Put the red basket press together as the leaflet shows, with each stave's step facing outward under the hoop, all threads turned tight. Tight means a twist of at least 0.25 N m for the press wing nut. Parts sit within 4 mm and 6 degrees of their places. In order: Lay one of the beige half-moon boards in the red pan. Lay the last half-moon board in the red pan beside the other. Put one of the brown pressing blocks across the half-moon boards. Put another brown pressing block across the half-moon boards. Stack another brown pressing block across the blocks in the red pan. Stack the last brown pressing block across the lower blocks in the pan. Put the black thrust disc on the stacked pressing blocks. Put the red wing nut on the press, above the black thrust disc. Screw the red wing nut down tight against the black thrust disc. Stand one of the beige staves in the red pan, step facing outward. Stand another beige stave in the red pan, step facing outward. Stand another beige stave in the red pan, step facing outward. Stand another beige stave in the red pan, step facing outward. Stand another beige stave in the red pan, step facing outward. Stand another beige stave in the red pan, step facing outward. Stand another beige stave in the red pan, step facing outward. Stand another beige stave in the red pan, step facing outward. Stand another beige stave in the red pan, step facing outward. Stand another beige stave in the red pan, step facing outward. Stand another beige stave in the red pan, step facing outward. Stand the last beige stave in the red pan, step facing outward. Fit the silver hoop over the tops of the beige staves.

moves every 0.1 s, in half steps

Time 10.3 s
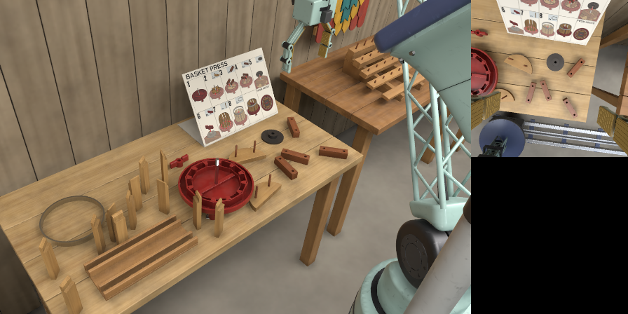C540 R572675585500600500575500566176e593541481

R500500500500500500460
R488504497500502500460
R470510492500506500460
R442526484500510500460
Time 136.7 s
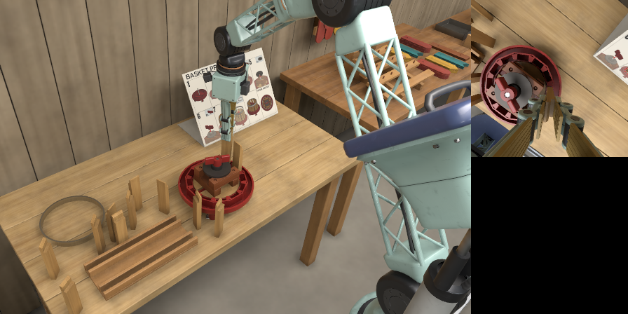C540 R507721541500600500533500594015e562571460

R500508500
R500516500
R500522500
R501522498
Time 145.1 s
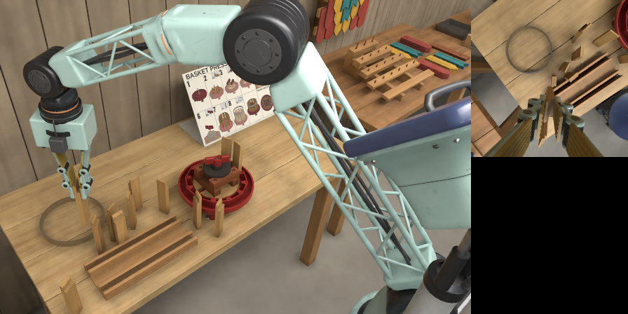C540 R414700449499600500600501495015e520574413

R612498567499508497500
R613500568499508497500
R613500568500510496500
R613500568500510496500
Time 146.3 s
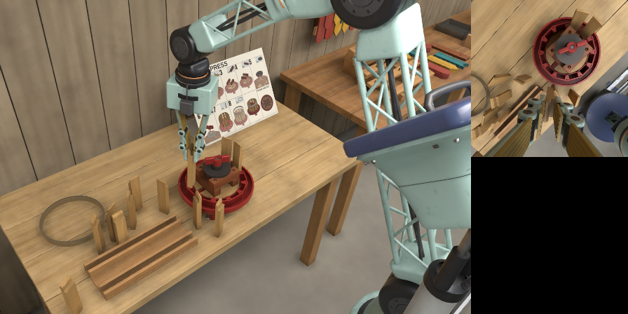C540 R484700490499600499597501477015e563555425

R613508568502510497500
R612514567502510497500
R610518566503508495500
R605520562503508495500
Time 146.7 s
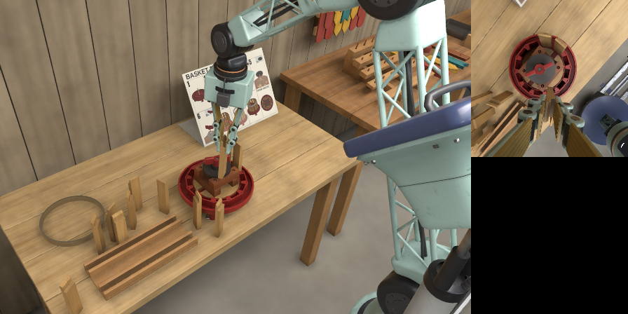C540 R508703503498600499596502471015e573553429

R583530552
R562542537503504495500
R534562520503502495500
R515574509502502497500
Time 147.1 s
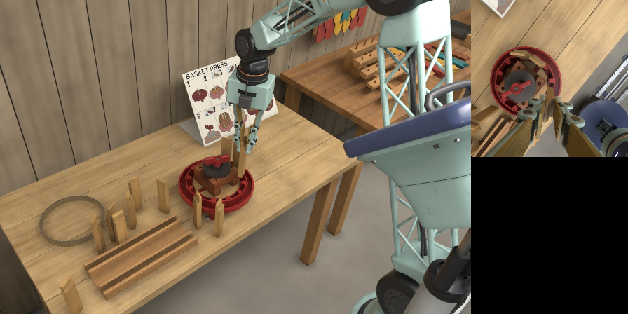C540 R521711511499600499595501468015e576554435

R502566504
R499544502
R498518499
hold
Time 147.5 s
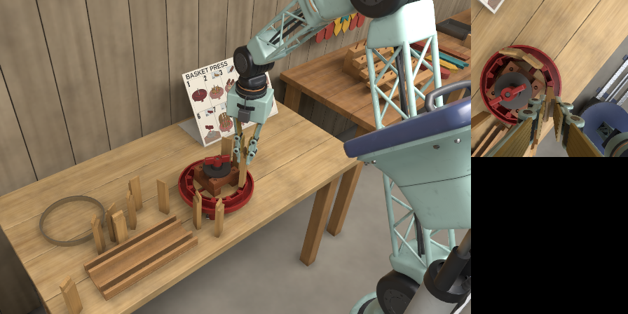C540 R521721512500600500595500467015e572557440

hold
hold
R500508500
R500516500
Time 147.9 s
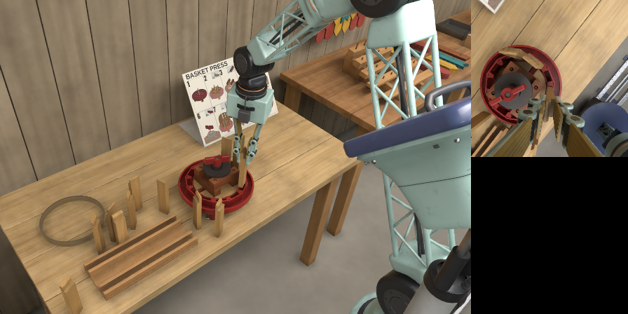C540 R522721511500600500595500467015e572557440

R500522500
R501524498
R503528499
R502532501
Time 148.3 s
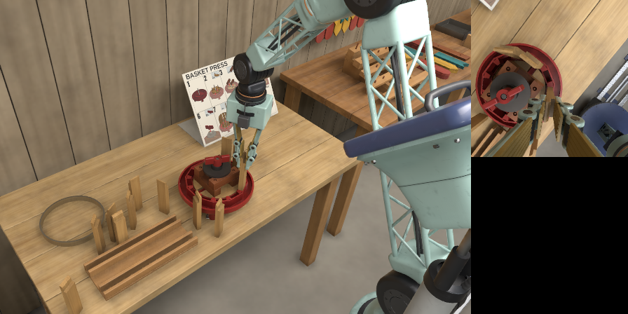C540 R522726511500600500595500467015e570559443

R500528500
R500522500
R500510500
hold
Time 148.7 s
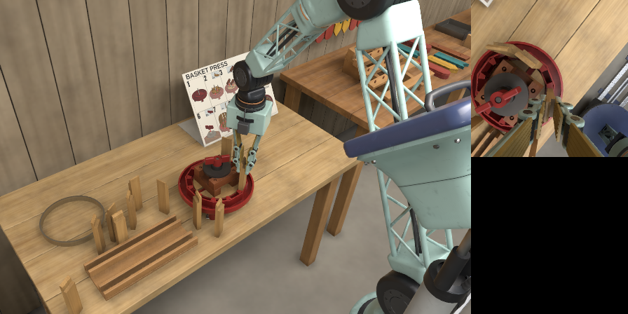C540 R522731512500600500595500467015e569561446

hold
R500500500500500500517
hold
hold
